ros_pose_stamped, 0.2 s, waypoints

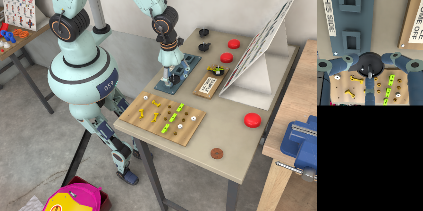R 394 51 70, 0 -1 -100, 88 -48 1, 46, tips 0 -31 146, 27 15 146, -27 15 146. Base. Camera 820 -603 744, -44 54 -72, 86 49 -16
pose: {position: {x: 0.3942, y: 0.0512, z: 0.0698}, orientation: {x: 0.859, y: 0.511, z: 0.000, w: 0.004}}
gripper: {position: 0.0460}
thumb: {thumb_x: 0.0000, thumb_y: -0.0312, thumb_z: 0.1460}
index: {index_x: 0.0267, index_y: 0.0155, index_z: 0.1459}
middle: {middle_x: -0.0270, middle_y: 0.0151, middle_z: 0.1459}
base: {forward: 0.0000, left: 0.0000, turn_left: 0.000}

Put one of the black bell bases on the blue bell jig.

pose: {position: {x: 0.3669, y: 0.0628, z: 0.0608}, orientation: {x: 0.904, y: 0.426, z: -0.002, w: 0.000}}
gripper: {position: 0.0310}
thumb: {thumb_x: 0.0000, thumb_y: -0.0217, thumb_z: 0.1434}
index: {index_x: 0.0141, index_y: 0.0082, index_z: 0.1415}
middle: {middle_x: -0.0140, middle_y: 0.0081, middle_z: 0.1415}
